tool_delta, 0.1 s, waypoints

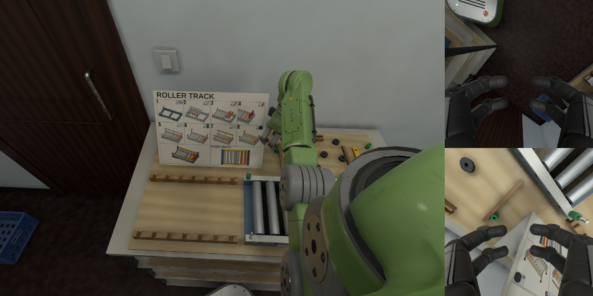R 193 624 522, -5 100 2, -70 -2 -71, 31, tips 18 -24 130, 18 23 131, -18 24 131, -18 -24 130. L -604 619 21, 0 100 0, -78 0 -63, 32, tips 19 24 131, 18 -23 131, -18 -24 131, -18 24 130. Base. Head -26 52. Camera 1649, 0 79 62, 100 0 0

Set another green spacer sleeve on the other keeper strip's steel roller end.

R481450540494481435501t500500500i500500500m500499499r500500500 L500500500500500500501t500500500i500500500m500500500r500500500 E501500
